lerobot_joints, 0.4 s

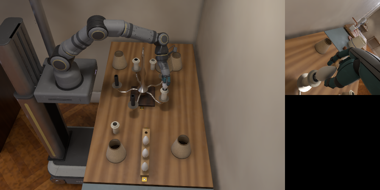R joints 3 41 18 78 128 -72 -68, 572 -25 234, 2 0 -100, 18 -98 1, 17, tips 5 19 105, 22 60 105, 5 38 58. Torso joints 591. Base. Camera 481 -927 1165, -2 65 -76, 100 4 1
{"j1.pos": 3.1, "j2.pos": 40.7, "j3.pos": 18.1, "j4.pos": 77.8, "j5.pos": 127.5, "j6.pos": -72.4, "j7.pos": -67.8, "grip.pos": 21, "thumb_x.pos": 4.5, "thumb_y.pos": 19.3, "thumb_z.pos": 105.1, "index_x.pos": 21.5, "index_y.pos": 59.9, "index_z.pos": 105.0, "middle_x.pos": 5.5, "middle_y.pos": 38.0, "middle_z.pos": 57.6, "t1.pos": 590.9, "forward.pos": 0.0, "left.pos": 0.0, "turn_left.pos": 0.0}

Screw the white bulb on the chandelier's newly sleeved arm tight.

{"j1.pos": 3.1, "j2.pos": 40.7, "j3.pos": 18.1, "j4.pos": 77.7, "j5.pos": 127.6, "j6.pos": -72.4, "j7.pos": -67.8, "grip.pos": 0, "thumb_x.pos": 5.8, "thumb_y.pos": 36.4, "thumb_z.pos": 104.4, "index_x.pos": 21.5, "index_y.pos": 43.1, "index_z.pos": 102.0, "middle_x.pos": 5.5, "middle_y.pos": 38.0, "middle_z.pos": 56.9, "t1.pos": 590.9, "forward.pos": 0.0, "left.pos": 0.0, "turn_left.pos": 0.0}
